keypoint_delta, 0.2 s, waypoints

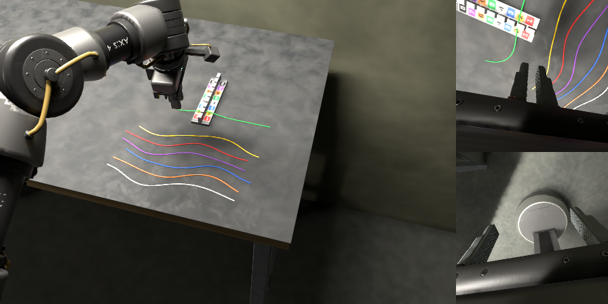R 137 611 59, 0 100 0, 49 0 -87, 110. L -118 662 704, 2 99 17, -15 17 -97, 13. Camera 1602, -1 77 64, 100 1 0

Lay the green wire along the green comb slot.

R500500500500500500500500500 L507510540503500507510498506
